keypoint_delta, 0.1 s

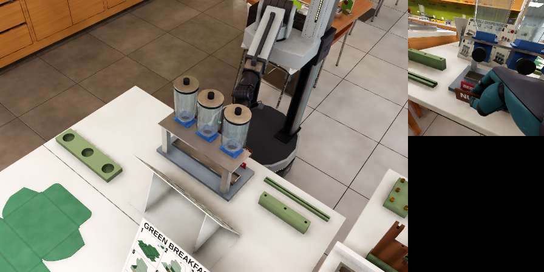R 237 1217 1087, 31 86 -40, -63 -14 -77, 0, tips 15 39 122, 23 54 121, 5 54 123, -8 28 64, -17 31 56. Base. Camera 2067, 4 73 68, 100 -6 0

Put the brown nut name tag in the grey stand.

R457499530491501497497501503t502515494i499494498m500493496r500500500l501500501
